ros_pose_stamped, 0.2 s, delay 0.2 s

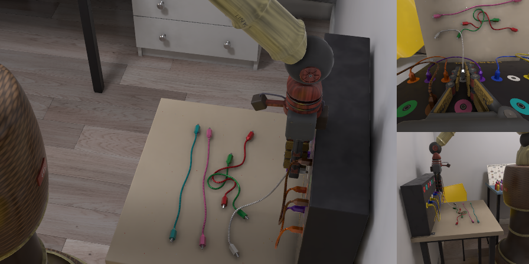R 734 2 938, 2 0 -100, 11 99 0, 12. Camera 603 -798 1878, -5 68 -73, 100 7 -1
pose: {position: {x: 0.7344, y: 0.0016, z: 0.9380}, orientation: {x: 0.053, y: 0.999, z: -0.001, w: 0.011}}
gripper: {position: 0.0120}

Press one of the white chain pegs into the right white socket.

pose: {position: {x: 0.7488, y: 0.0000, z: 0.9410}, orientation: {x: 0.053, y: 0.998, z: -0.001, w: 0.014}}
gripper: {position: 0.0000}
